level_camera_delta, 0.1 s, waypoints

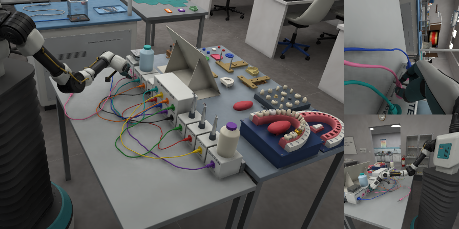R -160 971 1761, 56 74 39, -57 0 82, 1, tips 16 36 124, 15 60 126, 7 45 63, -10 43 56, -22 42 51. Base. Camera 1022, 5 57 82, 100 -9 0

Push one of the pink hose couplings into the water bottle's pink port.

R509499505500500500499t501520492i504479491m500500499r500500500l501500500 B500500500
